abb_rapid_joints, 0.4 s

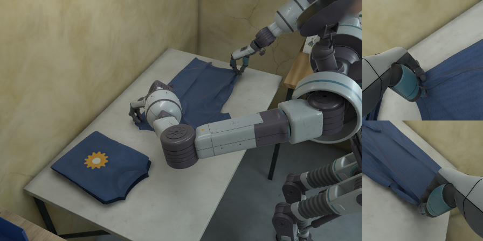R joints 8 109 -15 124 38 -22 66, 563 -453 841, 1 0 -100, 98 18 1, 0, tips 21 48 154, 25 66 155, 6 64 154. L joints 107 38 -95 93 44 -61 71, 849 113 823, 1 -1 -100, -100 -1 -1, 16, tips 21 -39 153, 29 -76 154, 6 -76 154. Torso joints 420. Base. Camera 84 1228 1989, 34 -67 -66, -90 -44 -1
T_ROB_R: MoveAbsJ [7.8,109.4,-14.9,124.0,38.4,-21.9,66.2], vmax, fine, tool0;
T_ROB_R: g_MoveTo 0.0;
T_ROB_R: Set_thumb [20.7,47.9,153.9];
T_ROB_R: Set_index [25.1,65.8,154.9];
T_ROB_R: Set_middle [6.2,64.4,154.2];
T_ROB_L: MoveAbsJ [107.0,37.8,-95.1,93.3,44.3,-61.1,70.5], vmax, fine, tool0;
T_ROB_L: g_MoveTo 16.3;
T_ROB_L: Set_thumb [21.3,-39.0,153.4];
T_ROB_L: Set_index [29.5,-75.7,154.1];
T_ROB_L: Set_middle [5.8,-75.7,154.0];
Set_torso [420.3];
Set_base [0.0,0.0,0.0];

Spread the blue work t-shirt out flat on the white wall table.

T_ROB_R: MoveAbsJ [10.8,109.3,-18.2,124.0,38.2,-21.9,67.3], vmax, fine, tool0;
T_ROB_R: g_MoveTo 0.5;
T_ROB_R: Set_thumb [25.2,80.7,139.9];
T_ROB_R: Set_index [29.1,44.9,146.1];
T_ROB_R: Set_middle [6.8,56.1,149.9];
T_ROB_L: MoveAbsJ [106.9,37.6,-95.3,93.0,44.4,-61.1,70.3], vmax, fine, tool0;
T_ROB_L: g_MoveTo 16.8;
T_ROB_L: Set_thumb [21.2,-39.2,153.3];
T_ROB_L: Set_index [29.6,-77.1,154.4];
T_ROB_L: Set_middle [5.7,-75.9,154.1];
Set_base [-0.1,0.0,0.0];
